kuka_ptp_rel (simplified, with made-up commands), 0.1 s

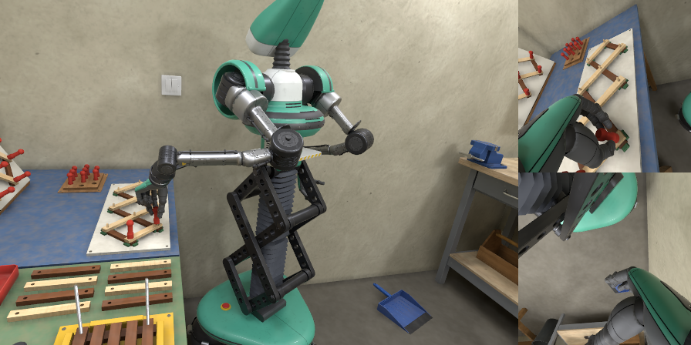R joints -55 10 0 132 0 -109 0, -55 -262 -18, -94 -18 -28, 29 -4 -95, 96, tips 15 -12 123, 21 106 124, 4 106 125, -13 107 122, -28 104 102. L joints -62 -2 69 123 86 -68 -59, 33 498 70, -6 -1 -100, -100 0 6, 18, tips 15 -30 124, 23 -63 124, 6 -64 125, -10 -42 59, -22 -40 54. Torso joints 317. Base. Camera -808 957 557, 64 -69 -34, -71 -70 9

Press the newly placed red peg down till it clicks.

L: PTP_REL {A1 -0.57, A2 0.18, A3 1.17, A4 0.68, A5 0.92, A6 -0.68, A7 0.66}
L: GRIP(19.5)
L: SET_index({index_x 0.9, index_y -1.1, index_z 0.2})
L: SET_little({little_x -1.0, little_y -1.0, little_z -0.3})
